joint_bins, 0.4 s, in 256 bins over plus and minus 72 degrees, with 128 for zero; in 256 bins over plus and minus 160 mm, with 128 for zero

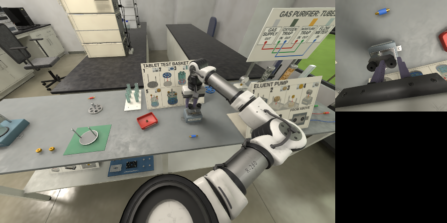R joints 63 94 -79 100 -84 100 -151, 734 -116 117, 0 0 -100, -15 99 0, 33. Torso joints 600. Base. Camera 251 2 557, 70 2 -72, 3 -100 0

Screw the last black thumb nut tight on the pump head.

128 128 128 128 128 128 130 0 128 128 128 128
